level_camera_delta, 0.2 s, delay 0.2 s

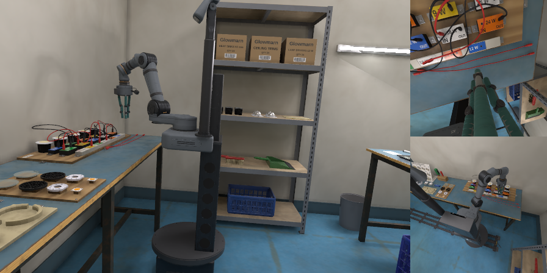R -509 193 1857, 4 100 4, -42 -2 91, 24. Base. Camera 1124, 1 16 99, 100 -6 0

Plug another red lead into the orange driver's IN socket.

R520524607540476479500 B500500500
